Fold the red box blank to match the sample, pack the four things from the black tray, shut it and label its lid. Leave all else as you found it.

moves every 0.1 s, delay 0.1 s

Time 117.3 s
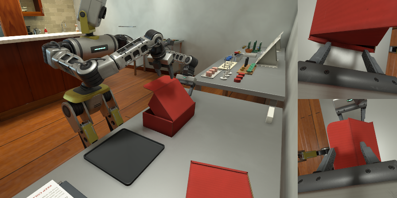C524 R521564466529587541581501442064e445543416 L544601484470586459419500559081e523552568

R497516502495500493500
R498513501490500486500
R498511501487500482500
R499511500486500481500e487503488
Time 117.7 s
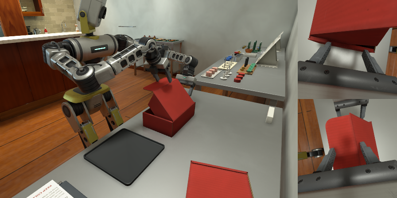C524 R519570468541586532580484443064e442548413 L544601484470586459419500559081e523552568

R501510499486500481500e488504490
R502509498487500481500
R502508498487500482500
R503508498486500482500
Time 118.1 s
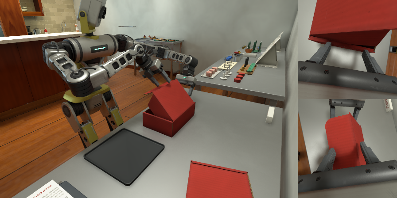C524 R519573468564575516571451449064e436551409 L544601484470586459419500559081e523552568

R504508498486500481500
R504508497488500483500
R507510495497500496500
R511513492507500511500
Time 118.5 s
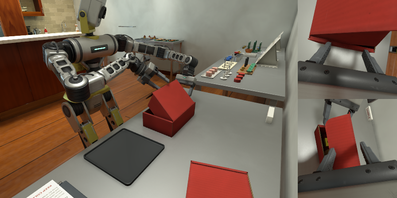C524 R519576467580560505556428460064e433555408 L544601484470586459419500559081e523552568

R513513491512501518500
R512513491513501520500
R511512492513500520500
R511512492514500519500
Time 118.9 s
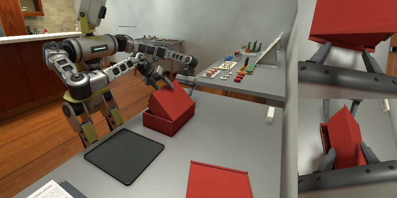C524 R523581464563576516571452449064e435554409 L544601484470586459419500559081e523552568

R511513492514501519500
R510513493512501518500
R504514497505500507500
R498515501497500496500
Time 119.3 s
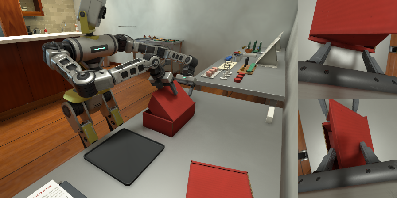C524 R527586462542585531580481443064e440553413 L544601484470586459419500559081e523552568

R494518504492500490500
R494518504491500488500
R493516505490500487500
R491513506492500489500
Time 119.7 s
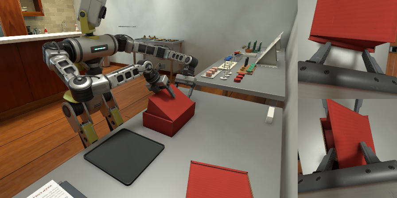C524 R524591464556580521575462446065e436557411 L544601484470586459419500559081e523552568

R485509511500500500500e494503496
R480506515509500512500
R481506515513500519500
R484509513514499520500
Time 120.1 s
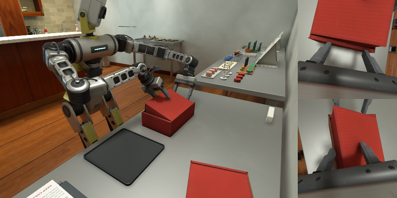C524 R518594468553581523576466445064e433559409 L543601484469586459419499559080e523552568

R486513511514499520500
R488515510513500518500
R493511506508500512500
hold
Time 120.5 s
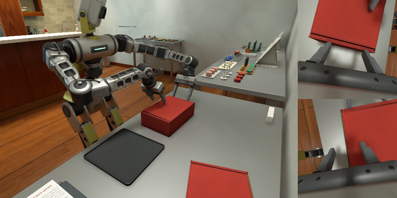C524 R512599472531587539581497442064e435561412 L543601484469586459419499559080e523552568

R499501500501500501500
R500501500
R500498498
R495478488498501500500 L500504502
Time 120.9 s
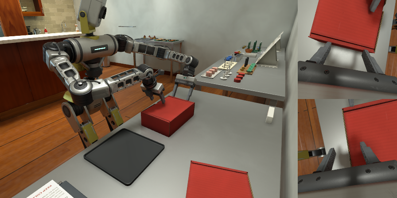C524 R512600473530587540581499442064e435561412 L543601484469586459419499559080e523552568

R488458475496502498494 L501499502
R480464458491504494500 L501495502
R475483444486506491493 L501490502
R473495436484507490500 L501488502
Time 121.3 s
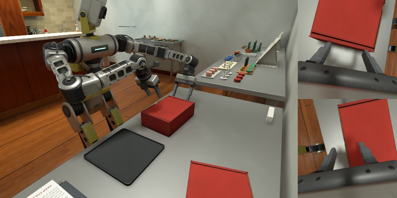C524 R505587459536588530578489439052e429555405 L544600484470586460419499559080e523552568

R473498434483507490494 L502489502
R473500434483507490500e445489478 L502490502
R473499434483507489495 L501490501500500500497
R473498435483508489500 L501489501
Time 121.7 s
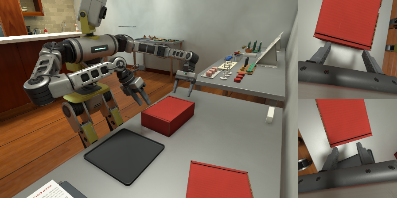C524 R494586431552585504568462437041e407551393 L544596485470587460419500559079e523550569

R472498435483508489495 L500489500500500500496
R471499435483508490500 L500490500e502492500
R468499437483508490500 L500490499501501499494
R462499442483507489500 L501490498
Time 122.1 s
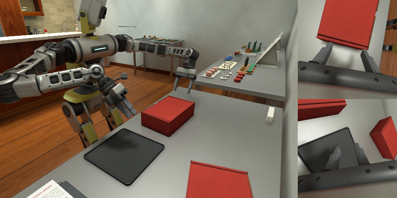C524 R481585404564574477553437443037e382548391 L545591485471587460419500559067e524548569

R455500447483507489500 L500490497501500499491
R450501452484508490500 L500490497501500499500
R447502456484508490500 L499491496501501499489
R448502459485507490500 L499492495501501499500
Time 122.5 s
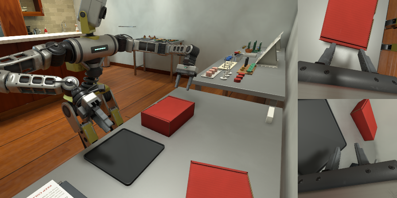C524 R462585382570555454536418456037e357540396 L544587484472588462420500560048e525545568

R449502461485506491500 L499492495501500499488
R450501461485506491500 L499493495502500499500
R450501462486506491500e481486516 L498493494502501499489
R448501461485507490500e485494513 L498493493
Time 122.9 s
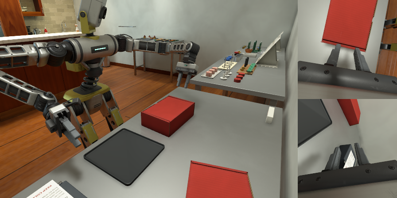C524 R440586365571534438521406472037e343527405 L544583482473589464420500560025e525544565

R446500459484507490500 L499493494501500499488
R445500460484507490500 L499493494502500499500
R445500460485507490500 L498492493502501499500
R460501472489504492500 L499494495501501499500
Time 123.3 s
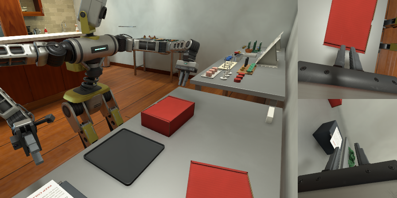C524 R416586348567509426505400493037e338526409 L543580479474590466421500561012e526542562

R482500487494502496500
L500500500
hold
hold
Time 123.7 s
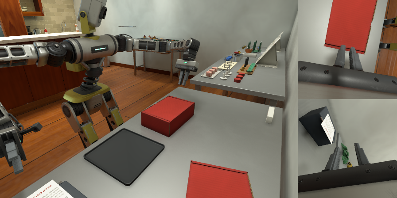C524 R409587343565499424500400501037e340527408 L543579478474591466421500561012e526541560

hold
hold
R500499501
hold
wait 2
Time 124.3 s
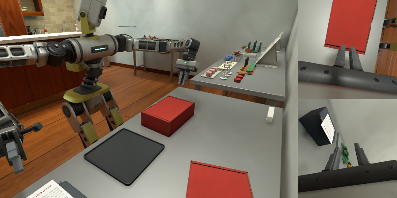C524 R409586343565499424500400501037e339527408 L543579478474591466421500561012e526541560

R509514502
R518527503501499500500
R524533500
R525529495
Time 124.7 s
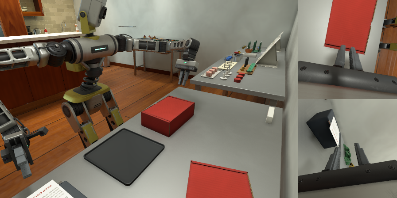C524 R413593344565500424500400500037e343531405 L543579478474591466421500561012e526542560

R526521486
R525512478
R519504479
R512501486501500500500
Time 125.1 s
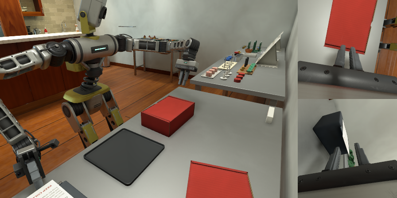C524 R424601337566500424500400500037e352541399 L543579478474591466421500561012e526541560

R506499494
R502500498
hold
R499500500500500500463
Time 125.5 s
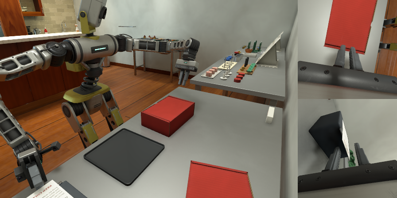C524 R426601334566500424500400499037e354543398 L543579478474591466421500561012e526541560

hold
hold
hold
hold
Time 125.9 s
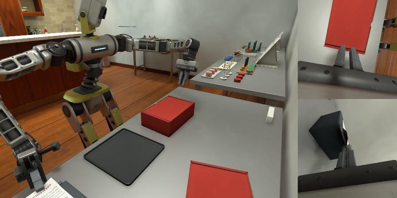C524 R426601334566500425500400500000e354542398 L543579478474591466421500561012e526542560

hold
hold
hold
hold
hold
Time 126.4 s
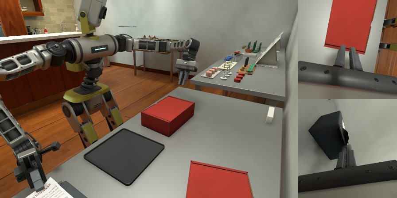C524 R426601334566500425500400500000e354542398 L543579478474591466421500561012e526542560

R499501501
hold
hold
hold
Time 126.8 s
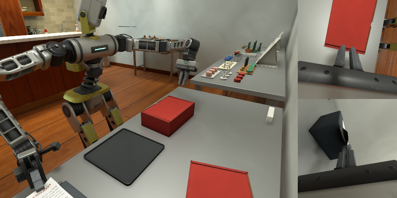C524 R426601335566500424500400500000e354543398 L543579478474591466421500561012e526542560

R499495501
R500486502
R506468508
R515455516500498500500
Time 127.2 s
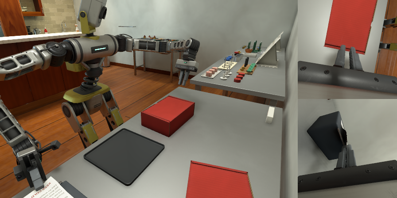C524 R426599335566500424500400499000e353541399 L543579478474591466421500561012e526542560

R526459528500492501500
R535472539499486501500
R541486546499481501500
R543494548500479502500
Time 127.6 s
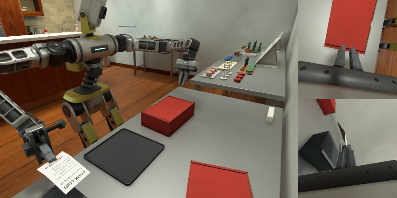C524 R436583346573501432501400500000e346534402 L543579478474591466421500561012e526542560

R543498550500478502500
R543498550499478502500
R542499550499478502500
R542498550500478502500
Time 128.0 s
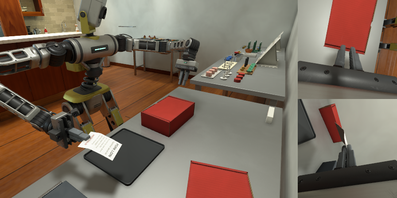C524 R455581367590503457504400501000e349536401 L543579478474591466421500561012e526542560

R541498550500478502500
R541498551500478502500e522510489
R540500551500479502500e528510488
R540501550499480502500
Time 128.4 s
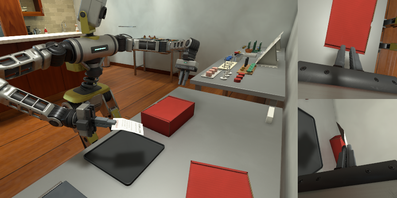C524 R472581388599506488506400503000e356540397 L543579478474591466421500561012e526541560

R539503550499480502500
R539501549500480502500
R539502550500480502500
R538502550500480502500
